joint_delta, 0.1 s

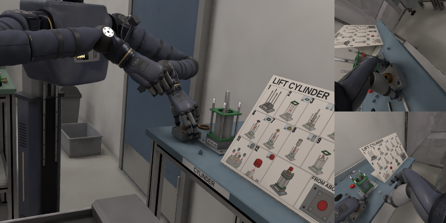R joints 82 56 -80 132 47 -56 112, 495 -64 205, 12 70 -71, 99 -17 0, 18, tips 15 24 124, 15 70 125, 7 44 74, -10 40 66, -22 39 60. L joints 55 47 -76 131 25 -84 43, 459 143 28, 16 29 -94, -87 50 0, 91, tips 15 6 125, 24 -100 125, 7 -100 125, -10 -40 66, -21 -39 60. Torso joints 677. Base. Camera 1055 -956 427, -51 82 -26, 84 54 9

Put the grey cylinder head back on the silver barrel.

R500500500500500500500499t500500500i500499500m500500500l500500499 L480561557475625631490499t500501500i500499500m500500500l500500500 B500500500
